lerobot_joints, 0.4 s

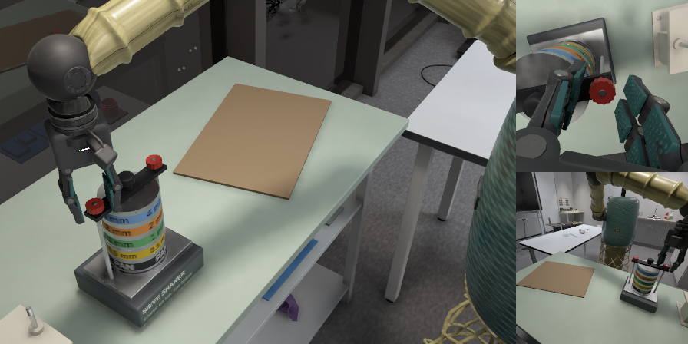R joints 121 -6 60 72 132 73 104, 756 268 253, 0 0 -100, 66 75 0, 44. Torso joints 603. Base. Camera 274 795 860, 28 -72 -64, -93 -37 1
{"j1.pos": 121.3, "j2.pos": -6.1, "j3.pos": 59.9, "j4.pos": 71.9, "j5.pos": 131.9, "j6.pos": 73.0, "j7.pos": 104.5, "grip.pos": 40, "t1.pos": 603.0, "forward.pos": 0.0, "left.pos": 0.0, "turn_left.pos": 0.0}

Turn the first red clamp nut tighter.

{"j1.pos": 124.5, "j2.pos": -5.6, "j3.pos": 62.1, "j4.pos": 70.0, "j5.pos": 134.0, "j6.pos": 78.0, "j7.pos": 103.9, "grip.pos": 72, "t1.pos": 603.1, "forward.pos": 0.2, "left.pos": 0.0, "turn_left.pos": 0.0}
